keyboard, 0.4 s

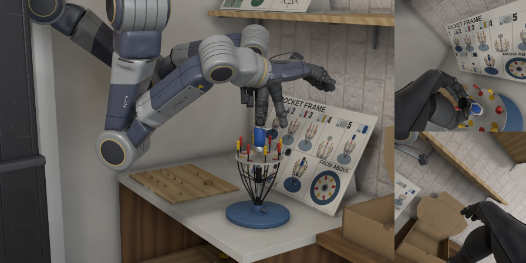R 217 220 1126, 50 82 28, 72 -58 39, 96, tips 15 -12 123, 21 106 124, 4 106 125, -13 107 122, -28 104 102. L 166 321 1435, 0 100 0, -15 0 -99, 18, tips 15 -30 124, 24 -63 125, 6 -63 124, -9 -40 64, -21 -39 57. Base. Camera 597, 0 24 97, 100 0 0

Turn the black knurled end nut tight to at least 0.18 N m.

L> w1 e44 x16 thumb 1 -7 -4 index -1 5 -2 middle 0 3 -1 ring -1 0 -4 little 0 0 -2
